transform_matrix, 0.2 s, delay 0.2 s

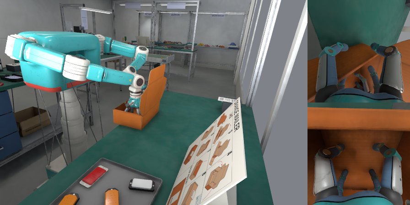R 511 -33 15, 0 0 -100, -73 68 0, 86, tips 0 -50 123, 50 0 123, 0 49 124, -50 0 123. L 516 131 60, 66 -1 -75, 53 72 45, 70, tips 0 45 123, 41 0 123, 0 -38 123, -44 0 124. Base. Camera 933 -836 475, -34 86 -37, 92 39 5
right matrix: -0.681 -0.732 -0.004 0.511 -0.732 0.681 0.002 -0.033 0.001 0.004 -1.000 0.015; gripper: 0.086; thumb: 0.000 -0.050 0.123; index: 0.050 0.000 0.123; middle: 0.000 0.049 0.124; ring: -0.050 0.000 0.123
left matrix: -0.540 0.525 0.658 0.516 0.693 0.721 -0.008 0.131 -0.479 0.452 -0.753 0.060; gripper: 0.070; thumb: 0.000 0.045 0.123; index: 0.041 0.000 0.123; middle: 0.000 -0.038 0.123; ring: -0.044 0.000 0.124
base: 0.000 0.000 0.000

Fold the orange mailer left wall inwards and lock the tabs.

right matrix: -0.680 -0.733 0.002 0.510 -0.733 0.680 0.003 -0.034 -0.003 0.001 -1.000 0.005; gripper: 0.089; index: 0.046 0.000 0.124; middle: 0.000 0.052 0.124; ring: -0.051 0.000 0.123
left matrix: -0.540 0.521 0.662 0.524 0.692 0.722 -0.004 0.136 -0.479 0.456 -0.750 0.048; gripper: 0.060; thumb: 0.000 0.037 0.123; index: 0.033 0.000 0.123; middle: 0.000 -0.036 0.123; ring: -0.036 0.000 0.124
